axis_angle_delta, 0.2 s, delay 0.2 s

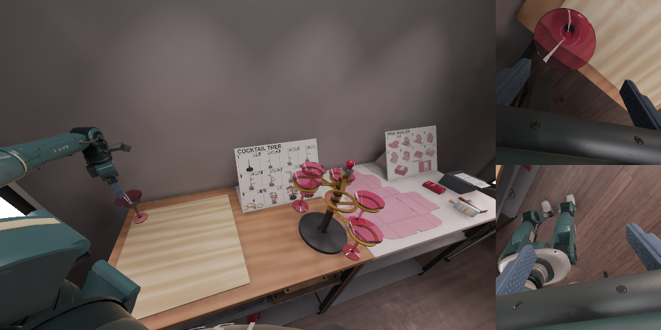R 215 -250 472, 0 0 -100, 0 -100 0, 110. L 327 695 233, 0 0 -100, -35 -94 0, 110. Base. Head 25 34. Camera 109 38 661, 75 35 -56, 43 -90 0

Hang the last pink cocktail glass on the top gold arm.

right position: 0.0 0.0 0.0
left position: 2.1 1.7 -4.2; rotation: 0.30 -0.64 -0.71 0.7
base: 0.0 0.0 0.0
